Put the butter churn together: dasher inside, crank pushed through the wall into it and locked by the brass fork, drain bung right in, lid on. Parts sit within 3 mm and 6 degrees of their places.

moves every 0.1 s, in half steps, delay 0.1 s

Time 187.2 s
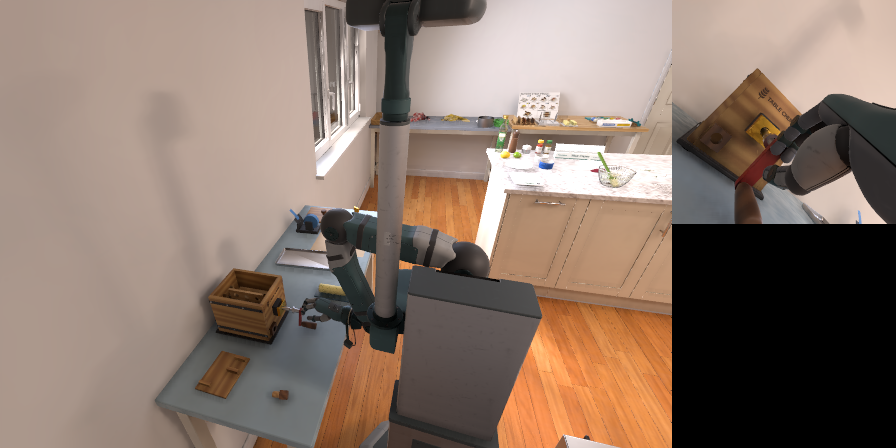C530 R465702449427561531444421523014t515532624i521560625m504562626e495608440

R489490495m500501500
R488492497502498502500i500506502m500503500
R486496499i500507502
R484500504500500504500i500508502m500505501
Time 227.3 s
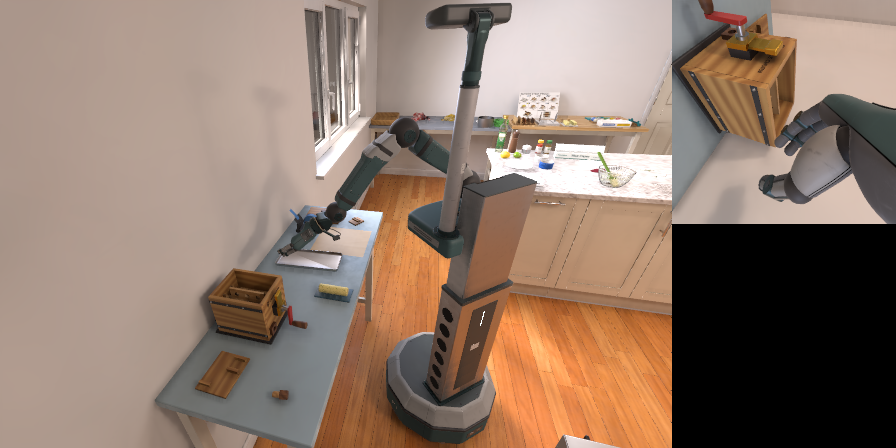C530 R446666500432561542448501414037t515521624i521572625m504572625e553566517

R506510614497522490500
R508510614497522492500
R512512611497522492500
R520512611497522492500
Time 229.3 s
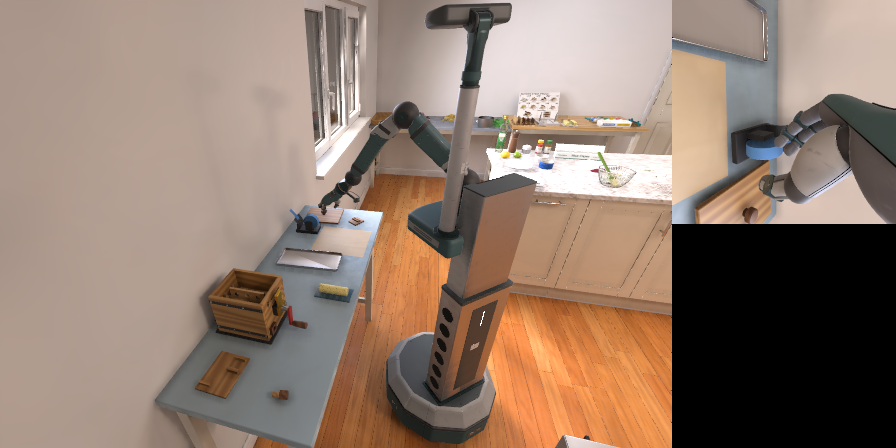C530 R487680605497582557403513477036t515521624i521572625m504572625e563561559

R590514569491526493500
R590514569491526493500
R590514569491526495500
R590512569491526495500
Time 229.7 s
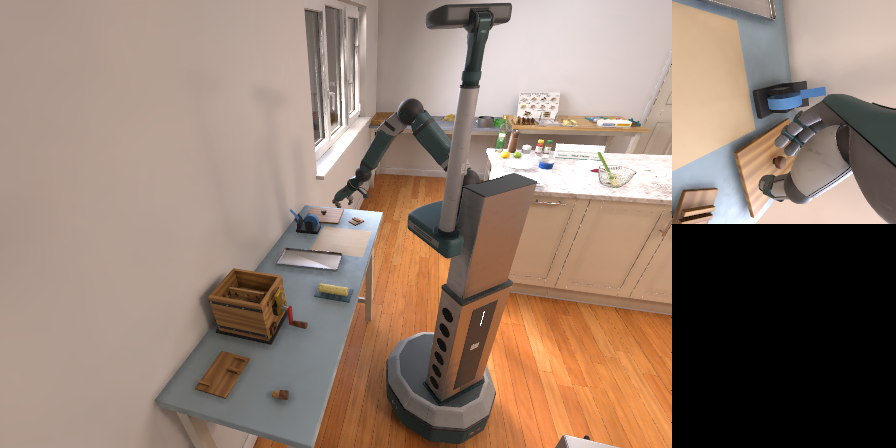C530 R506683619511585552401516494036t515521624i521572625m504572625e569560566

R590512569491528495500
R592514569491528495500
R594514568491528495500
R595514562491528495500
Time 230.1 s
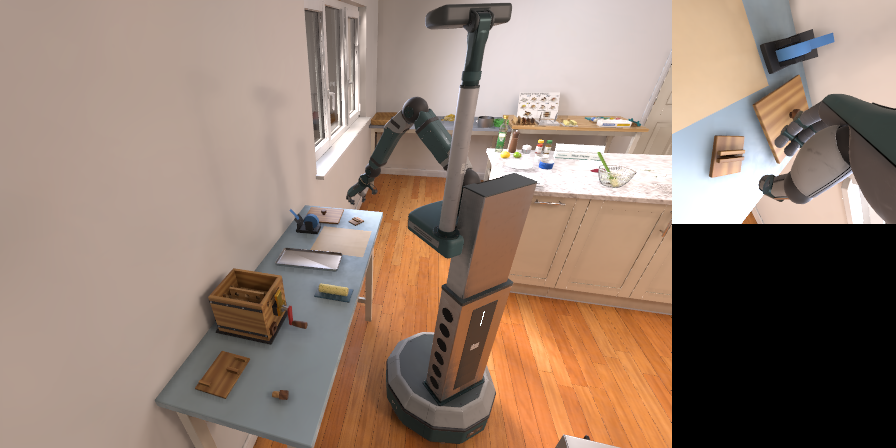C530 R527686633524588541403520515036t515521624i521572625m504572625e577560575

R600514552492528497500
R605516539492528497500
R610516531490528497500
R611516524490528497500
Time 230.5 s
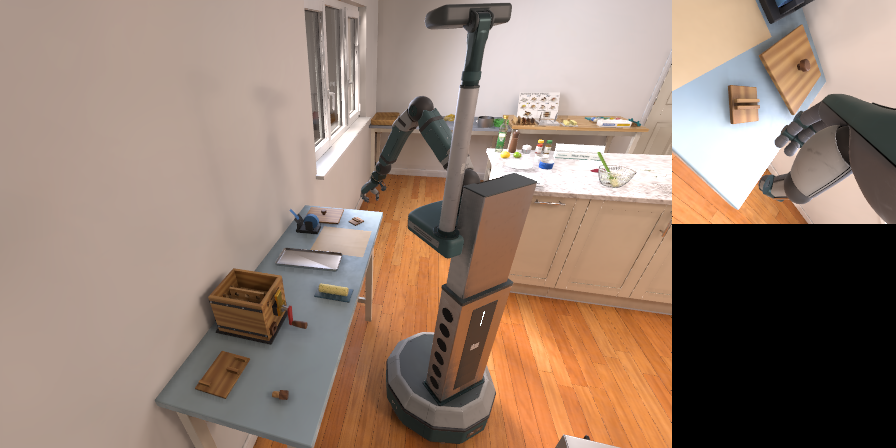C530 R547689642533589530408523532036t515521624i521572625m504572625e585560581

R611514520490528497500
R613516518490530497500
R613516518490530497500
R613516518490530499500
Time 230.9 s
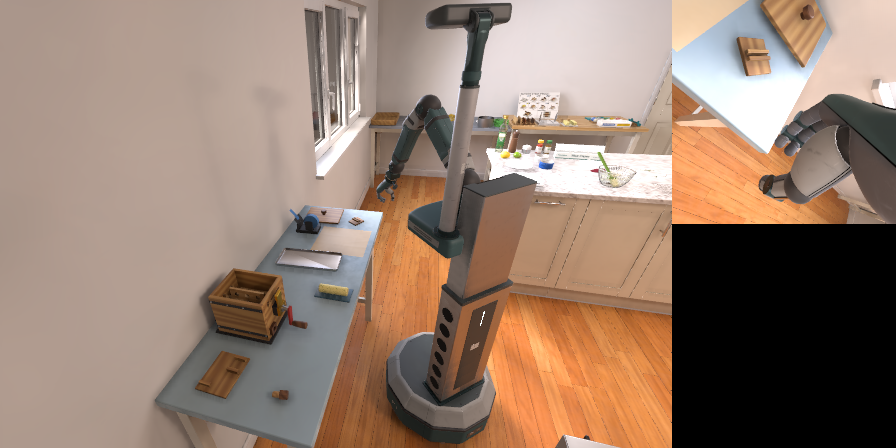C530 R567692645539591517416527547036t515521624i521572625m504572625e591560585

R613516518490532499500
R615516520488532499500
R609514519490530499500
R570508513494520501500
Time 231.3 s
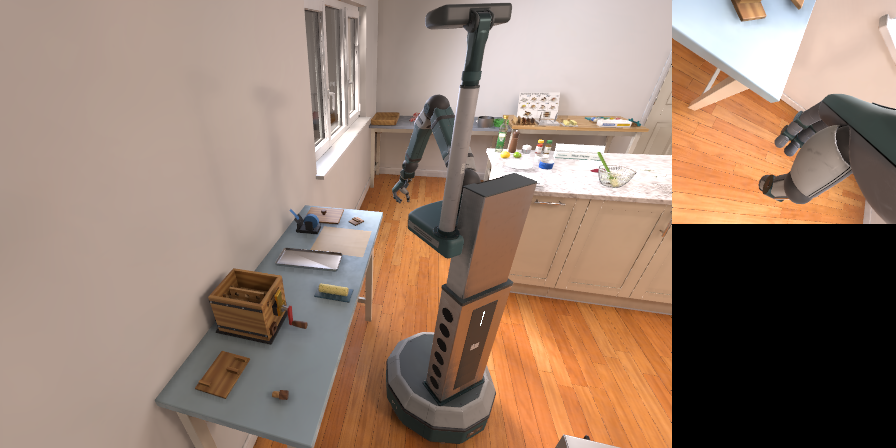C530 R592696649542591498431533564036t515521624i521572625m504572625e604562591

hold
R506500499
hold
hold
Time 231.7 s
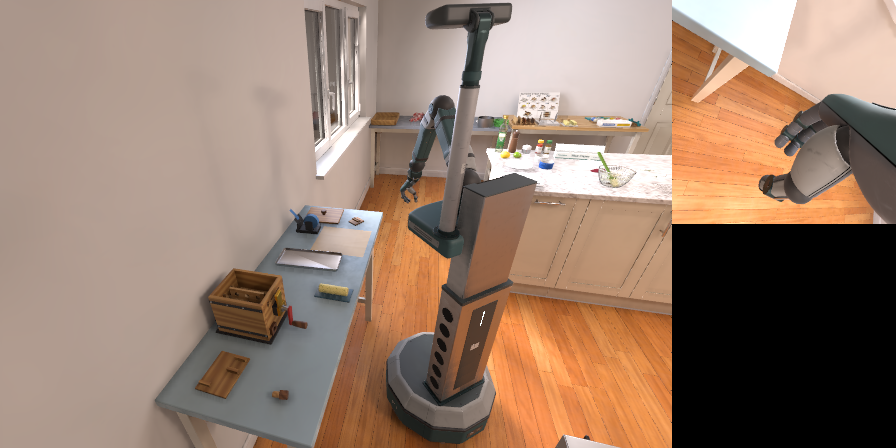C530 R598697649541591494435534568036t515521624i521572625m504572625e606562592

hold
hold
R500500502
hold
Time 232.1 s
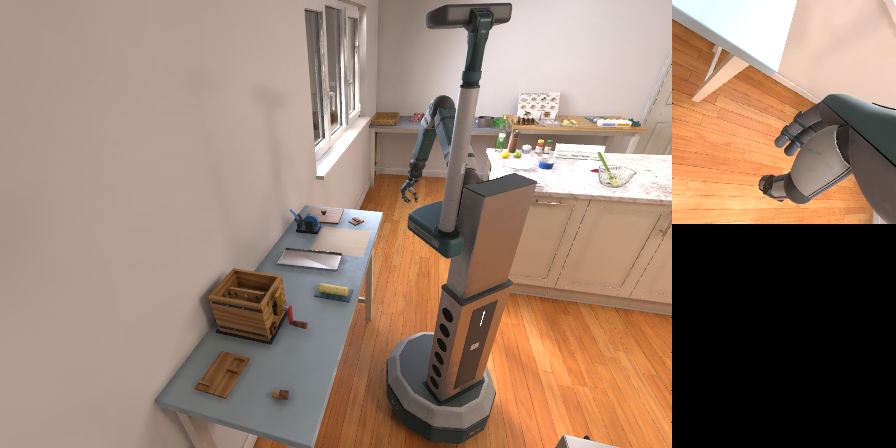C530 R599697649541591494435534568036t515521624i521572625m504572625e606562592

hold
hold
hold
B500500502
B501500506
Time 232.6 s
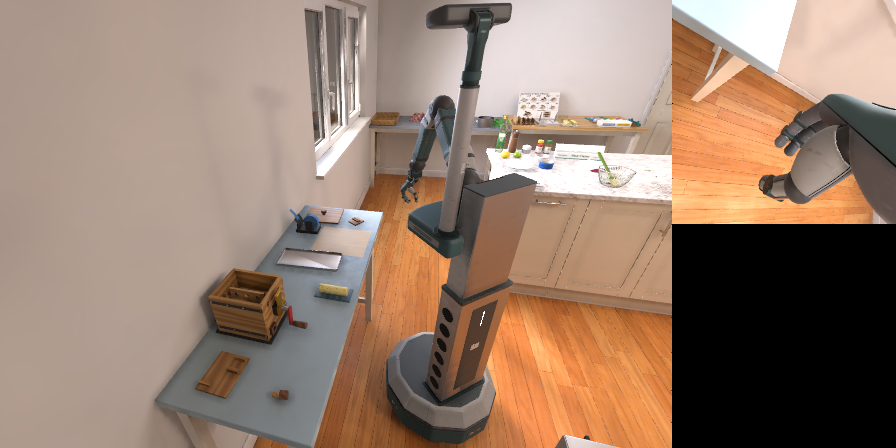C530 R599697650541591494435534568036t515521624i521572625m504572625e606562592

B502500512
B502500518
B502500523
B503500527
